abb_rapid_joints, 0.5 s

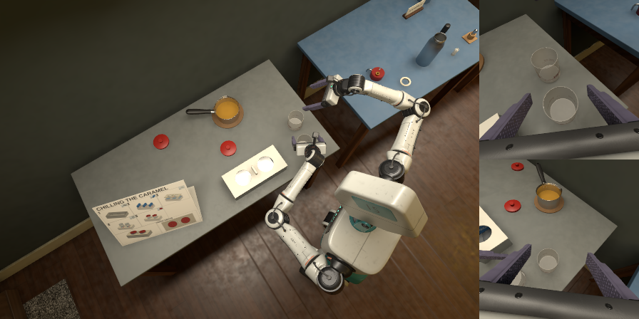R joints 68 85 -44 109 -90 73 10, 511 -411 268, 62 16 -77, 25 -97 0, 112. L joints 71 -13 -78 85 -137 71 41, 436 -282 129, 40 -54 -74, -80 -59 0, 112. Torso joints 385. Base. Camera 256 346 1630, 25 -23 -94, -82 -56 -8
T_ROB_R: MoveAbsJ [67.7,85.5,-44.3,109.4,-90.5,73.1,10.0], vmax, fine, tool0;
T_ROB_R: g_MoveTo 111.9;
T_ROB_L: MoveAbsJ [71.1,-13.3,-78.1,84.5,-137.4,71.0,41.2], vmax, fine, tool0;
T_ROB_L: g_MoveTo 112.2;
Set_torso [385.3];
Set_base [0.0,0.0,0.0];

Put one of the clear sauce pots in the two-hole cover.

T_ROB_L: MoveAbsJ [67.4,-12.5,-81.5,82.8,-140.1,66.6,41.1], vmax, fine, tool0;
T_ROB_L: g_MoveTo 76.2;
Set_base [0.0,0.1,0.0];
